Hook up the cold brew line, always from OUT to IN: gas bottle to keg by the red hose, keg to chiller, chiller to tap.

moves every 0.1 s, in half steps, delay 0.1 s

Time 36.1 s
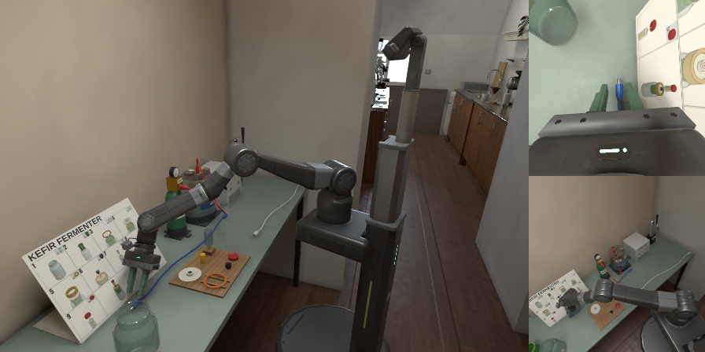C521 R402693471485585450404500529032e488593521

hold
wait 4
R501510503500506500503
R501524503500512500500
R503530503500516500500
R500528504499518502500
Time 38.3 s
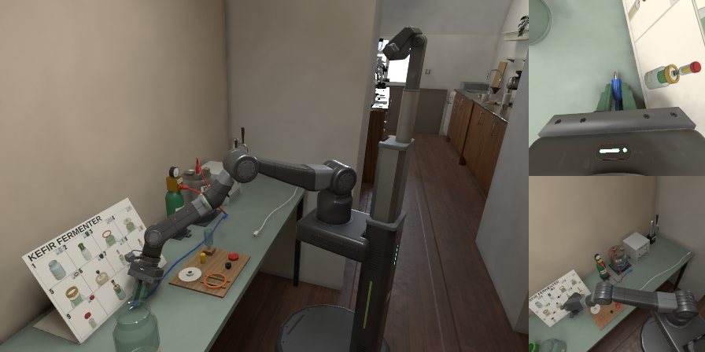C521 R401705472476585453411500545016e487596519

R503428503499502502500
R503406508498502504500
R502384516497504507500
R504372526494506508500
R508368534494508510500
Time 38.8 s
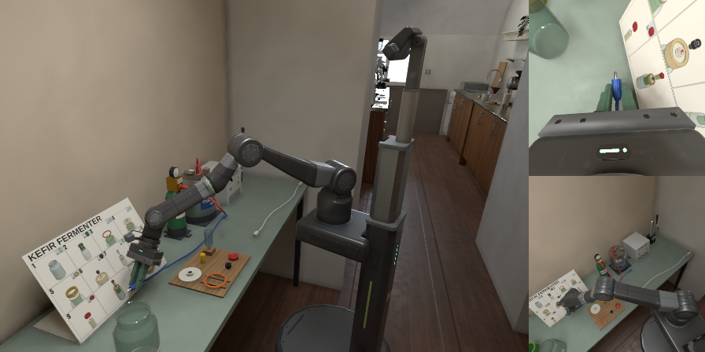C521 R401681475472583452412498548016e494576524

R509370541494508510500
R514374545495508511500
R520376552495510511500
R527378555495510511500
R535382556497508512500
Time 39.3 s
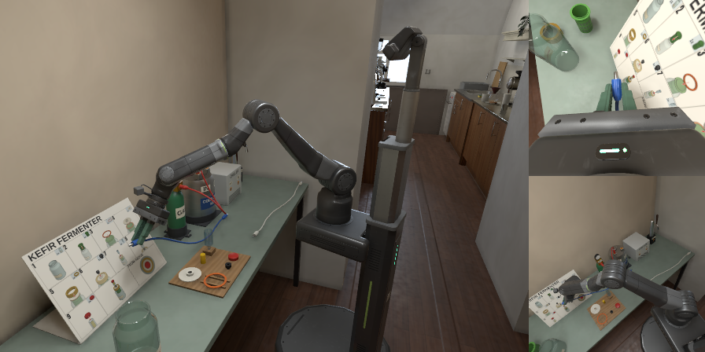C521 R405646487459576450417492555016e509550535

R547388554499506513500
R560392553500504511500
R576402551502502510500
R589414551505500509500
R600428551506496507500
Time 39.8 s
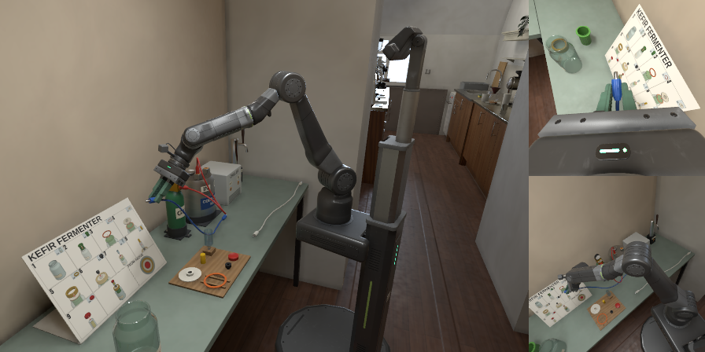C521 R421617502449571452421483559016e535529548

R608440552508494508500
R609452561510494506500
R608460569513496505500
R600468581516496504500
R593474593517496505500
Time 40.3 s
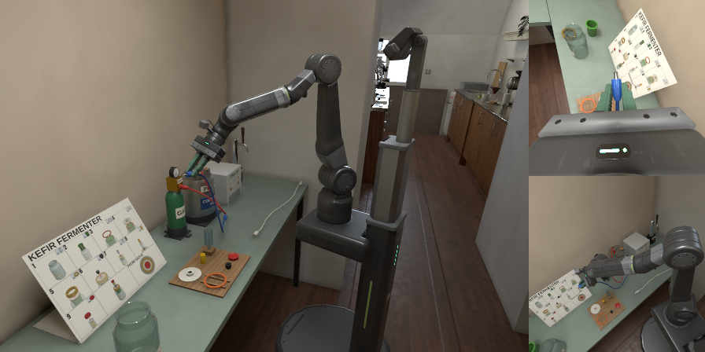C521 R449603519445571456420472554016e566518561

R585478603520496504500
R579480611525494502500
R570482618531490498500
R563484624535490495500
R556486625539488490500
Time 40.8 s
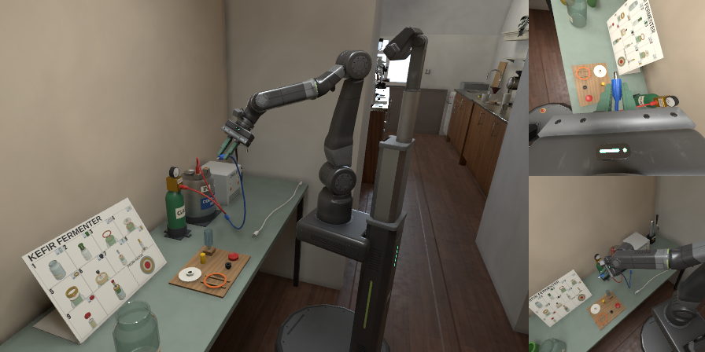C521 R471597548446579469418460541016e591518568

R552486628540488487500
R546484632542490483500
R544484633542492478500
R541484634541494474500
R538482637542498472500
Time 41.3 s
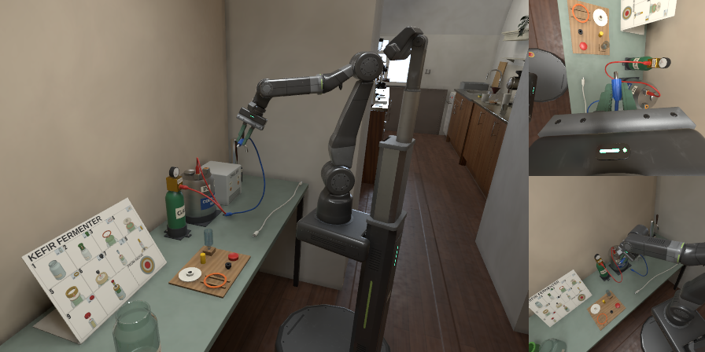C521 R485593583461592496409462518016e595518565

R533480638540502471500
R531478639540506471500
R525474641539510473500
R521472641541514474500
R515468641542516477500
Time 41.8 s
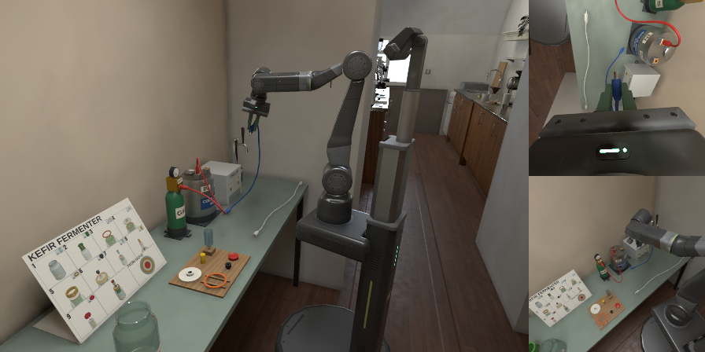C521 R494587620485594530403481512016e583517565

R509464638543516481500
R500462639543516485500
R490460637546516489500
R475462633547512492500
R460466622548506494500
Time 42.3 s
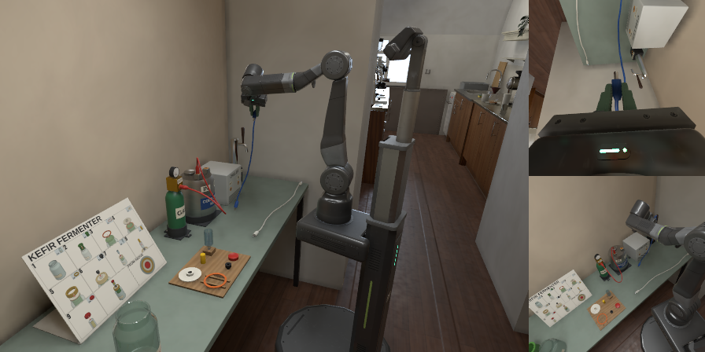C521 R495577657505576565403489521016e566518573

R445480596542500494500
R434498565535492495500
R422520530531480493500
R415540501530470491500
R409558473526460489500
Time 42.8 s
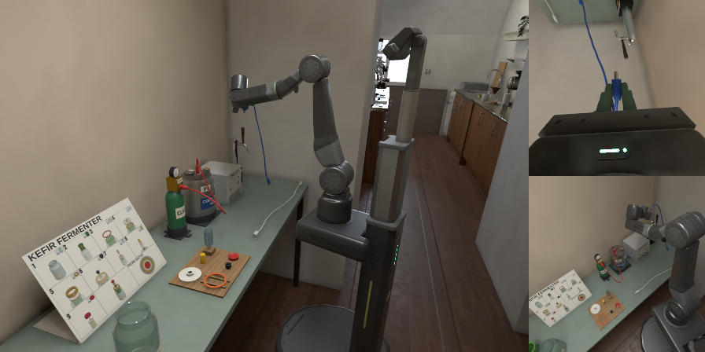C521 R478577675503550586401489509016e550523580

R408572455520452489500
R412580441512448492500
R418584433505446493500
R421588425498448495500
R424592423492452492500
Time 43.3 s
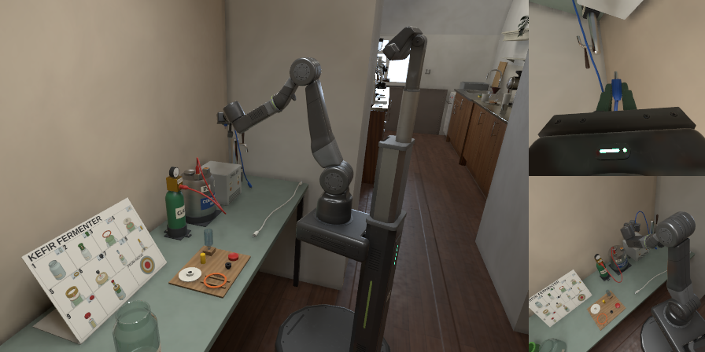C521 R455597661467540585406498465016e543525582

R430594423489458491500
R438592426487466490500
R450582438489474491500
R464568452494482493500
R480554470497490497500
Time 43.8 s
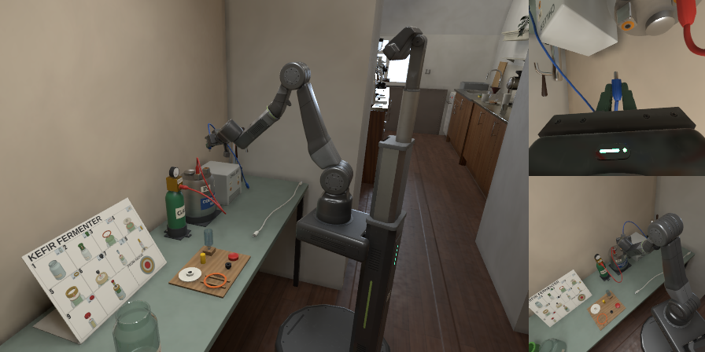C521 R438620643447551567422500438016e533530584

R491542485
R498532495500498500500
R501524498
hold
R503502499
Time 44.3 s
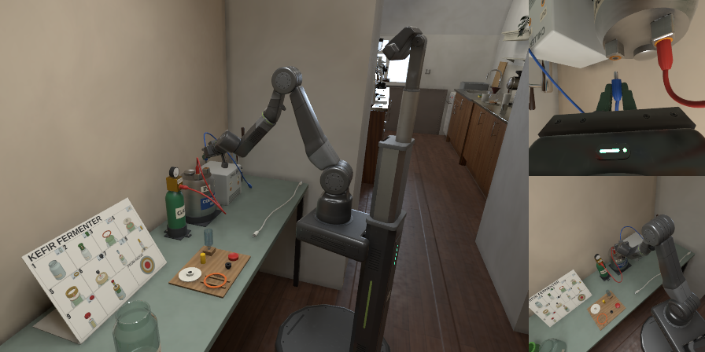C521 R436630640445552565424500435016e528533586

hold
hold
hold
hold
R501506498498500499500
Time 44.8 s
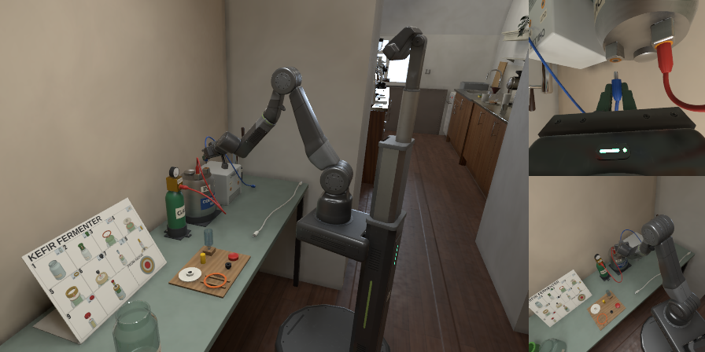C521 R436630640445552565424500435016e528533586

R502516496
R502520496498500499500
R503518499
R501514503
R499514502
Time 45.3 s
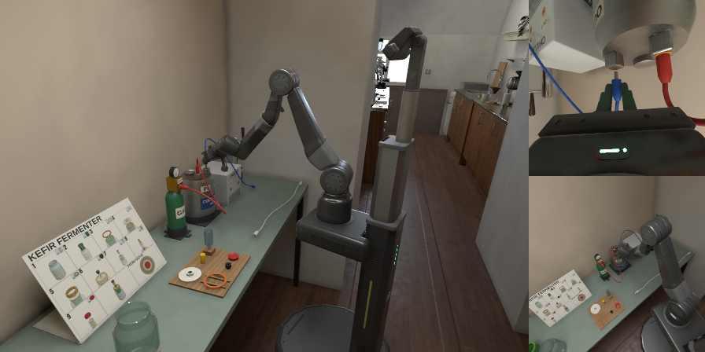C521 R436635639445554564424500435016e525535588

R500516500
R503518499
R503528499497498497500
R502534496496498494500
R502540496492500492500
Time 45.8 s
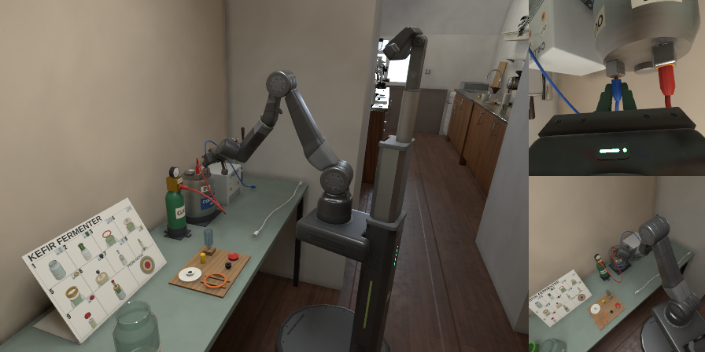C521 R436639640445553565424500435016e522537589

R502540496490500492500
R502540496
hold
R502540496491498490500
hold
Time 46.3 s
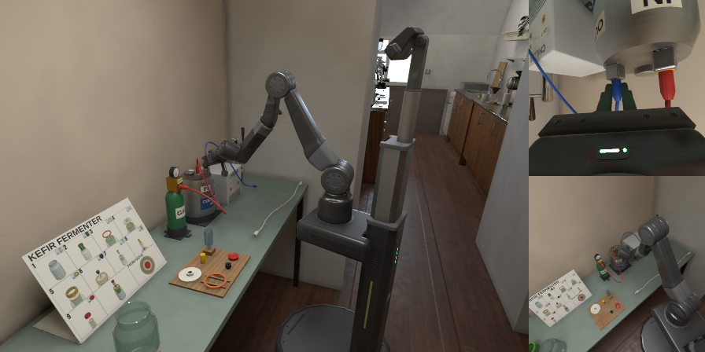C521 R436640640445553565424500436016e522538589

hold
R503526499494498493500
R503512499497500497500
R502502501498500499500
R502496501500500500500
R501494498
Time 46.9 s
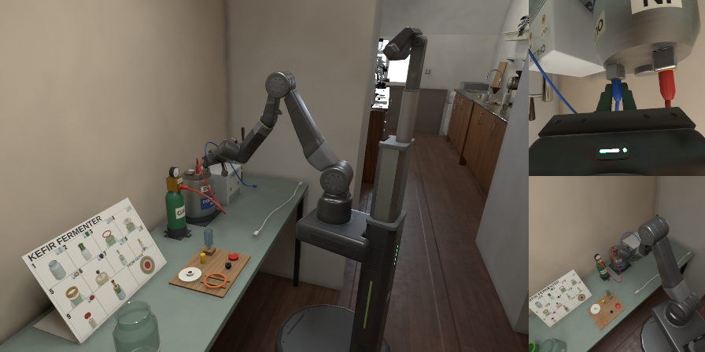C521 R436640640445553565424500436016e523537589

R501494498501500503500
R501494498501500503500
hold
hold
R502496501500500500516
R503498499
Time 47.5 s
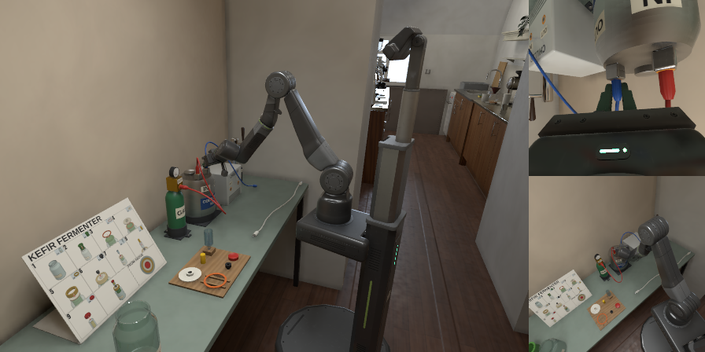C521 R436640640446553565423500436016e523537589

hold
hold
R503498497
R506496496500500500509
R515488491
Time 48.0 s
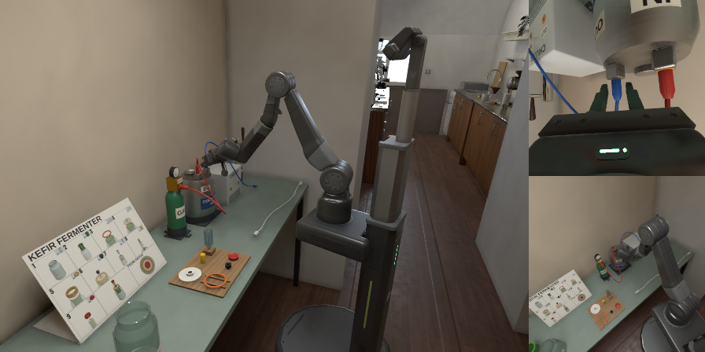C521 R436639639446553565423500436041e523537589

R523480486
R532474485
R539474495499504502500
R549478534494518508500
R558486574488532514500
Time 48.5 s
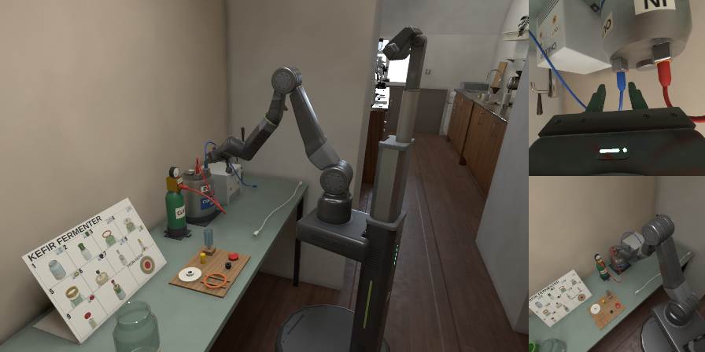C521 R444634638447553566422499438041e531532587

R559496592479544524500
R556500589475550533500
R552502578474554537500
R549504570473554539500
R545508564475554539500
